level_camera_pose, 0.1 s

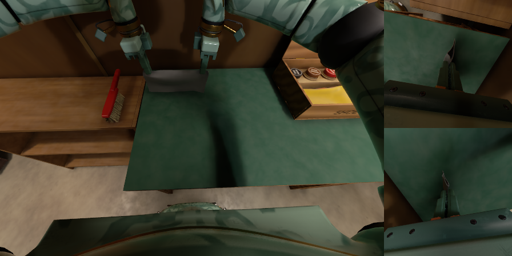R 40 306 427, -10 99 -2, 0 -2 -100, 2. L -165 306 427, 10 100 -2, 1 2 100, 2. Base. Head -3 60. Camera 1198, 0 87 50, 100 0 0
R510576357490599498500498400002 L459577357510600498501502600002 B500500500 E500500

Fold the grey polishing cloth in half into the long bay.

R518575350490599498500498400000 L466575350510600498500502600000
